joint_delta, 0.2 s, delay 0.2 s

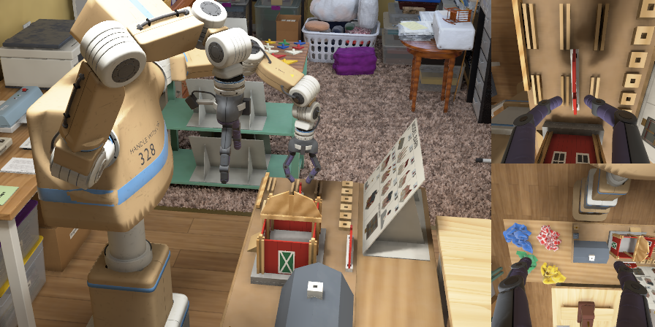R joints 158 18 -126 93 -85 62 56, 336 -233 535, 0 0 -100, 0 100 0, 126, tips 0 -74 146, 0 74 147. L joints 91 43 -126 64 -61 17 -61, 424 456 122, -5 0 -100, 100 7 -5, 34, tips 0 25 146, 0 -25 147. Torso joints 618. Base. Camera 574 -1473 1181, -15 87 -46, 99 16 -1

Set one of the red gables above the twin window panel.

L458481498457531506493488t500494500i500507500 B500500500
